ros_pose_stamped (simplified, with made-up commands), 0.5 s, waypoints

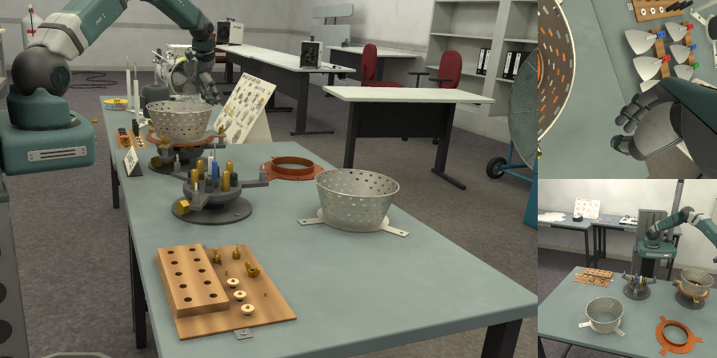R 636 310 180, 33 -46 -82, -1 87 -50, 13, tips 15 33 124, 24 61 125, 6 61 125. Base. Camera -120 -1123 459, 54 78 -32, 83 -55 5
pose: {position: {x: 0.6356, y: 0.3096, z: 0.1798}, orientation: {x: -0.050, y: 0.953, z: -0.251, w: 0.162}}
gripper: {position: 0.0133}
thumb: {thumb_x: 0.0151, thumb_y: 0.0329, thumb_z: 0.1240}
index: {index_x: 0.0239, index_y: 0.0610, index_z: 0.1254}
middle: {middle_x: 0.0065, middle_y: 0.0614, middle_z: 0.1255}
base: {forward: 0.0000, left: 0.0000, turn_left: 0.000}

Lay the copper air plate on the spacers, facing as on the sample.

pose: {position: {x: 0.6654, y: 0.2135, z: 0.1523}, orientation: {x: -0.327, y: 0.883, z: -0.292, w: 0.166}}
gripper: {position: 0.0131}
thumb: {thumb_x: 0.0151, thumb_y: 0.0334, thumb_z: 0.1240}
index: {index_x: 0.0239, index_y: 0.0611, index_z: 0.1254}
